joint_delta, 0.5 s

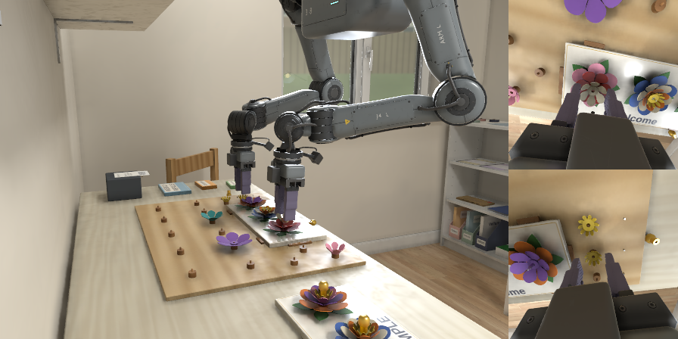R joints -29 8 -4 111 -33 -80 37, 238 -216 54, 0 0 -100, 5 -100 0, 38. L joints -20 17 -37 111 14 -83 27, 242 111 70, 5 0 -100, 0 -100 0, 40. Torso joints 715. Base. Camera 657 1014 381, -34 -92 -20, -94 35 -1

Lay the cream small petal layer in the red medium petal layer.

R506519476475536522527500 L497465536479481482474499 B500500500
